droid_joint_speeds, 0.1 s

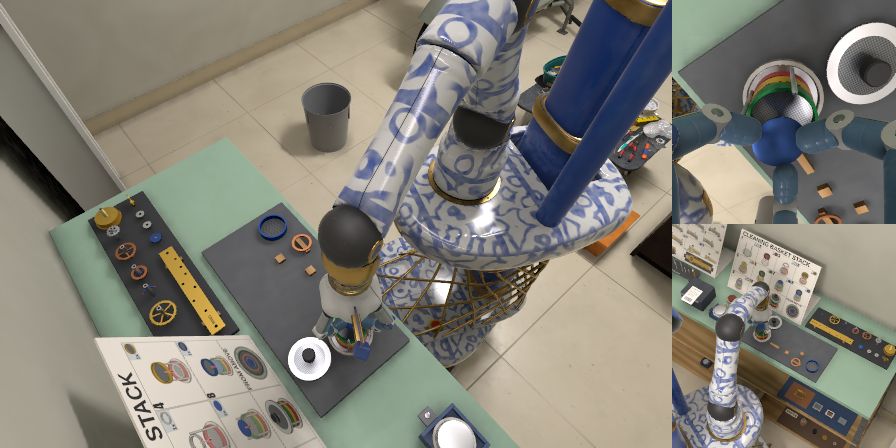R joints -40 21 -2 103 1 56 75, 410 274 83, 0 0 -100, 80 -61 0, 29, tips 0 -25 133, 16 9 130, -21 13 133. Torso joints 470. Camera 484 521 737, -13 -55 -83, -96 27 -3

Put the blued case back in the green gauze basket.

[0.00, 0.11, 0.00, 0.02, 0.00, -0.13, 0.00, 0.90, 0.000, 0.000, 0.000, 0.000, 0.000, 0.000, 0.000, 0.000, 0.000, 0.000]
